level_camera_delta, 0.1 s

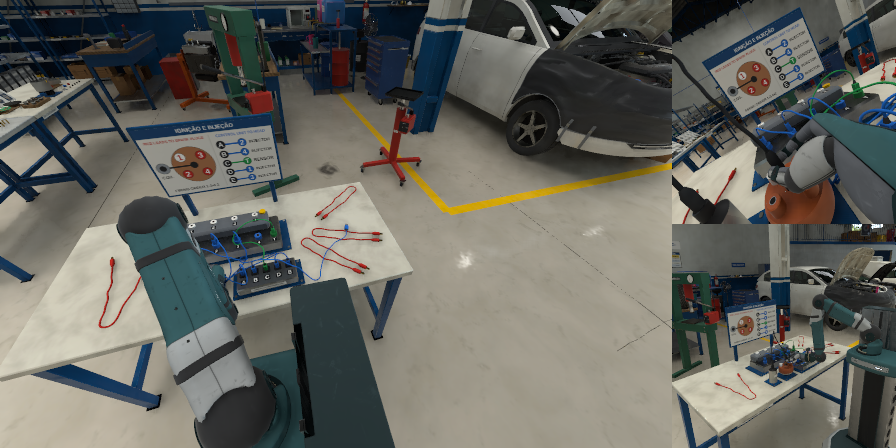R -479 708 459, -91 31 27, 28 -3 96, 3, tips 17 34 124, 16 59 125, 7 45 62. Base. Head -103 45. Camera 1628, 0 71 71, 100 0 0

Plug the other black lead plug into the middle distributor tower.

R500505500500500500497t500514495i503485495m500500500 B500500500
